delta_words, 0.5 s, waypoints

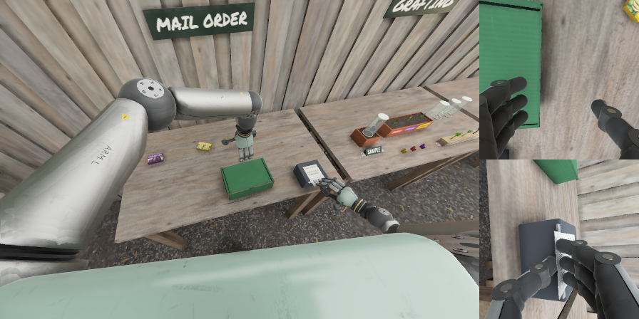R 392 695 342, -59 30 75, -8 -95 32, 0, tips 0 -9 145, 23 5 147, 0 8 147, -23 11 146. L 9 608 484, -6 98 17, -30 -18 94, 76, tips 0 48 145, 23 -45 146, 0 -46 147, -23 -45 147. Base. Head -6 55. Camera 775, 0 82 57, 100 0 0

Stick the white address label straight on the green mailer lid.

R left 1 up 47 away 5 open 1t500508495i500494497m500494497r500493498 L right 0 open 1t500501500i500500500m500500500 B500500500
